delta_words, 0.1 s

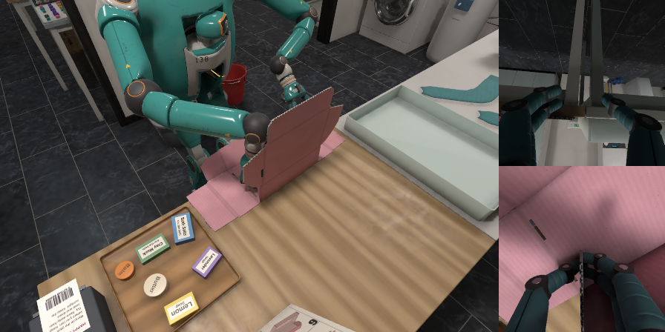R 12 661 508, 2 100 8, 99 -3 16, 0, tips 0 -8 143, 12 6 145, -12 5 144. L 216 705 858, 49 63 -60, 77 1 64, 59, tips 0 38 146, 12 -38 146, -12 -37 147. Base. Camera 1480, -1 75 66, 100 2 0

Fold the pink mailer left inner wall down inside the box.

R left 2 down 13 away 1 tipaway 1 tipleft 1t500529481i500478487m500477488 L right 2 down 5 near 1 tipright 1t500500500i500500500m500500500 B500500500
